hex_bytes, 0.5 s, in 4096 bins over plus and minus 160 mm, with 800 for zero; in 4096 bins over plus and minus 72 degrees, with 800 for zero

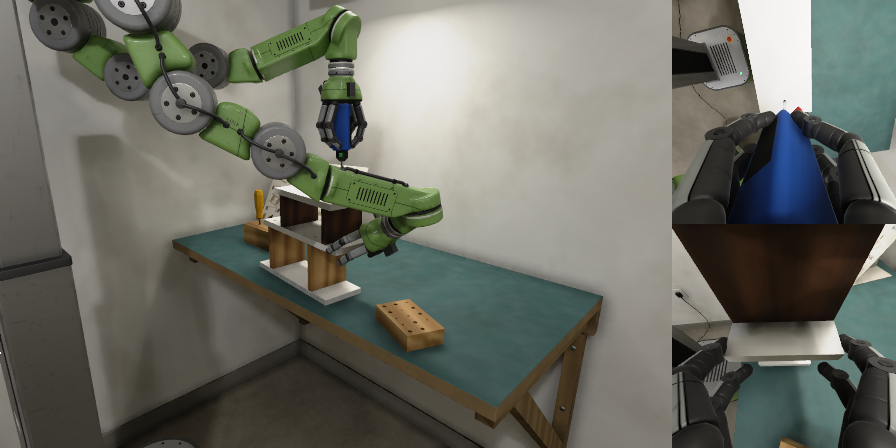R 46 359 996, -50 60 62, 78 0 63, 115, tips 18 -66 145, 18 65 145, -18 49 147, -18 -47 147. L 14 100 1033, 1 100 -3, 85 0 52, 15, tips 21 14 144, 18 -17 145, -18 -18 145, -18 19 145. Base. Camera 503, 0 28 96, 100 0 0

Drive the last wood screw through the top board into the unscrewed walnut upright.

8047FC8008008008003448008008008008008008008008008008008008007FE825800800800FEA800800800800800800800800800800800800800800800
